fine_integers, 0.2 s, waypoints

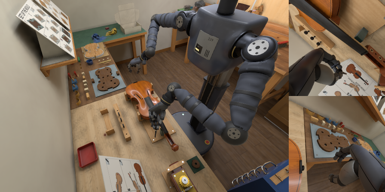R 388 -395 943, 13 -11 -99, 77 -62 17, 41, tips 15 18 125, 24 75 126, 7 75 125, -10 40 66, -22 39 60. L 491 149 967, 58 70 -41, -38 68 63, 3, tips 16 -36 124, 23 -55 125, 6 -53 125, -10 -43 56, -22 -42 51. Base. Camera 679 466 1610, -27 -63 -73, -89 44 -6
38781,-39506,94255,26930,12832,986,4145,1510,1820,12480,2418,7452,12555,652,7477,12527,-978,4020,6595,-2150,3889,5970,49061,14901,96712,-1372,21489,10175,259,1591,-3636,12386,2323,-5535,12484,628,-5255,12501,-994,-4330,5570,-2198,-4196,5064,0,0,0

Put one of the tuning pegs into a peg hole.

38780,-39507,94274,26928,12829,986,4093,1507,1821,12479,2436,7476,12554,656,7469,12531,-990,4026,6588,-2131,3891,5983,45767,16486,96455,2438,19783,11237,60,1817,-5710,11541,2180,-4586,12155,485,-4084,11837,-1012,-4315,5557,-2127,-4115,5134,0,0,2
